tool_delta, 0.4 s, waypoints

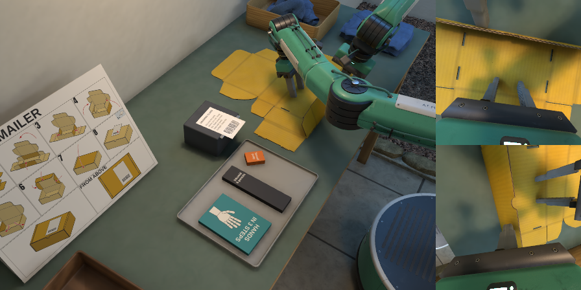R 389 786 984, -21 97 14, -79 -25 56, 0. L 265 820 993, 30 93 -21, -57 0 -82, 41. Base. Camera 838, 1 74 67, 100 -1 0

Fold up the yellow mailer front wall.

R499521522506499500500 L496500517500501500500 B500500500
